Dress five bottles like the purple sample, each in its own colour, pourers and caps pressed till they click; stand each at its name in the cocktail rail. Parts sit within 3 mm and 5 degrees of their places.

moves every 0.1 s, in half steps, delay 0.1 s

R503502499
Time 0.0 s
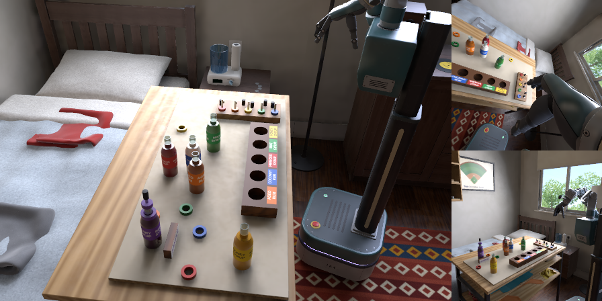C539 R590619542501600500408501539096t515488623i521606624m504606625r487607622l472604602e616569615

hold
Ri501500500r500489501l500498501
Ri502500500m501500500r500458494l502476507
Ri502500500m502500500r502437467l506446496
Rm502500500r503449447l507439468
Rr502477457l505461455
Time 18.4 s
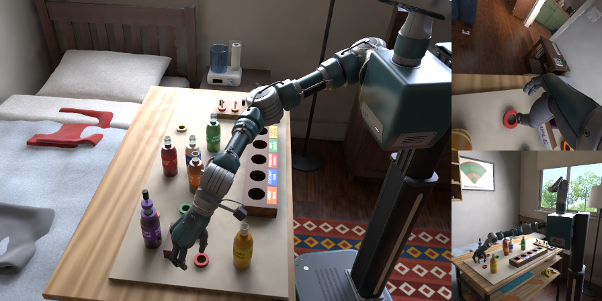C539 R487710406501600500436501423051t515514624i524579625m506579626r490540566l478539559e534652501

R517498517500460500500
R515498516500464500500
R518504519500474500500
R520508520
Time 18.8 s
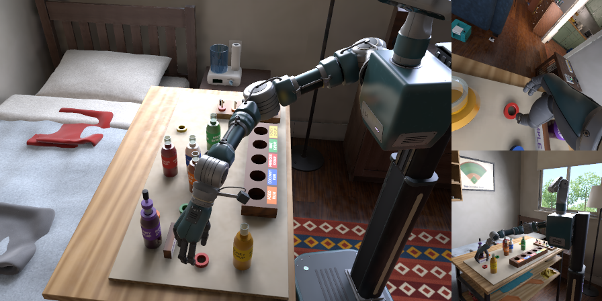C539 R490710409500600500459500409051t515514624i524579625m506579626r490540566l478539559e533653507

R514510515500496500500
R507510507
hold
R503504497
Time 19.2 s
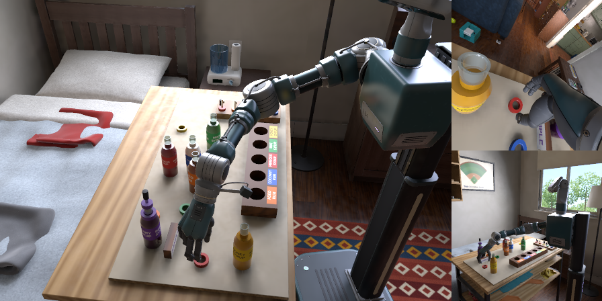C539 R492711412500600500462500408051t515514624i524579625m506579626r490540566l479539559e533654509

R503502497
hold
hold
hold
R503510500
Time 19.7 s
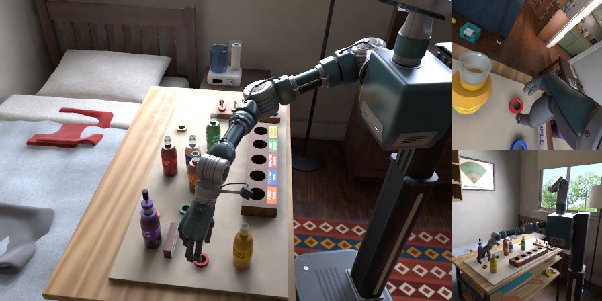C539 R492712412500600500462500408051t515514624i524579625m506579626r490540566l478539559e533654509

R501522501
R501538501
R500546500500500500500
R501542499
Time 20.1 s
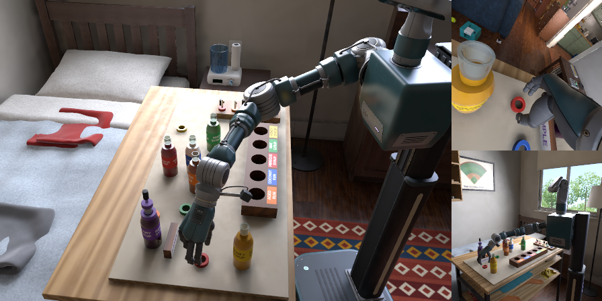C539 R492717412500600500462500408051t515514624i524579625m506579626r490540566l479539559e534657508

R501530499
R501514499
R503508500500500500500t500502500i500497500m500497500
Rt500505500i500495500m500495500
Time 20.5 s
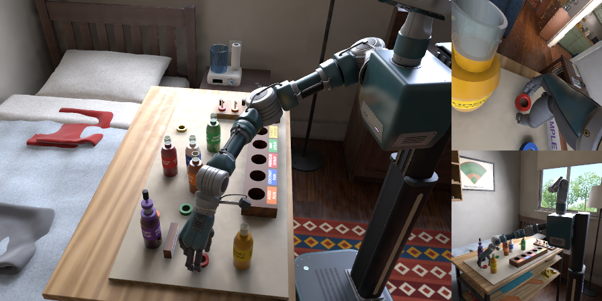C539 R492722412501600500462500408051t515514624i524579625m506579626r490540566l478539559e535659507

R503504500i500495500m500495500
Rt499504500i500495500m500495500
Rt499504500i500496500
Rt499500500i500499500m500499500
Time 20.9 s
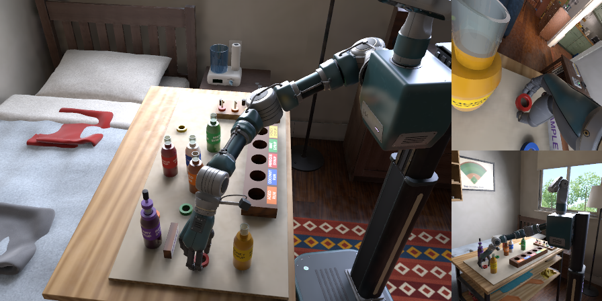C539 R492722412501600500462500408039t515519624i524573625m506573626r490540566l479539559e536659507

Rt500505499i500498499m500497499r500500499
R503500500t501510498i499495499m500495498r500500497l500500498
R501492501t501514498i499493499m500493498l501500497
R500484506t501513498r500500497
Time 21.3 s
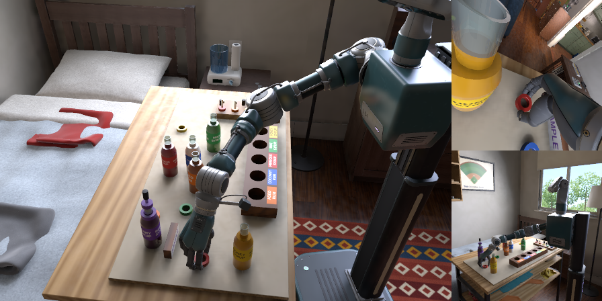C539 R492722412501600500462500408036t515521624i523572625m506572625r490540564l478539558e535659507

R492476525t501514497i500493498m500492498r500500497l501501497
R484472548500502500500i499492498r500500497e484480545
R475464574r500500497l500500498e483474568
R470458588500502500500i499493499r500500497l500500498e486472579
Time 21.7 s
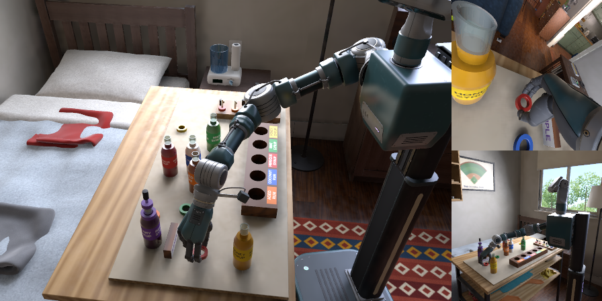C539 R489717418501600500461500408035t515521624i524571625m506571625r490540561l479540555e533656516

R468452597500502500500
R468450597500502500500r500501498l500501498
R468452597501504499500t501512498i499494499m500494499r500501498l500501498
R468454597t501511498
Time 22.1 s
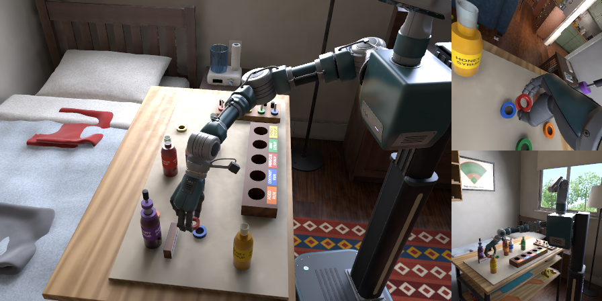C539 R482707439500600500460500408035t515521624i524571625m506571625r490540558l479540553e532651533

R468452597500502500500t500509498i500495499m500495498r500501499l500501499
R468450597500502500500m500495498l500501499e507468565
R468452597t500509499r499502499e508466560
R466452596501502499500e510466555
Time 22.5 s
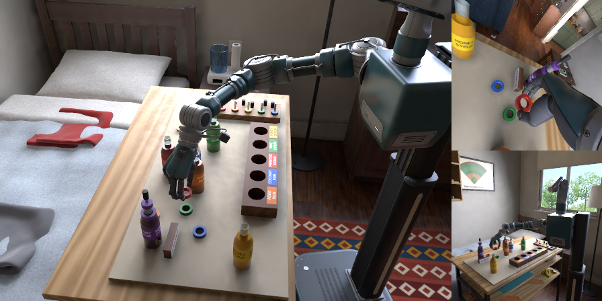C539 R475697459500600500458500409036t515520624i524571625m506571625r490541557l478542551e534646547

R466452596500504500500
R466450596500504500500
R468452597500504500500
R468454597
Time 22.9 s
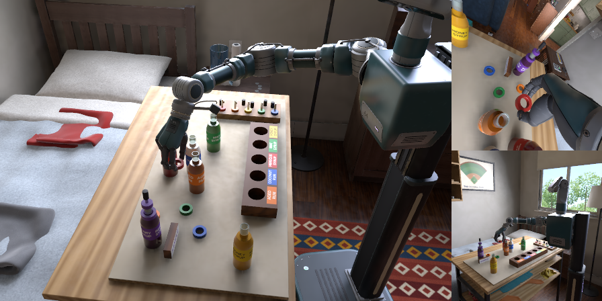C539 R468687479501600500456500410036t515520624i524571625m506571625r490543556l478542551e537641557

R467458594501504499500
R470462588t501509498i499496499m500496499
R476476569
R484488548
